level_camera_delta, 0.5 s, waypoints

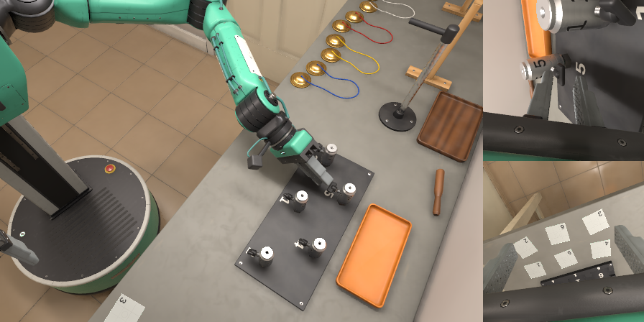R -337 454 75, 0 100 0, 70 0 72, 110. L 174 644 337, 69 52 -50, -32 84 44, 24. Camera 694, 0 86 51, 100 1 0

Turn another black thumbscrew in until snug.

R500500500 L514507489501501499493
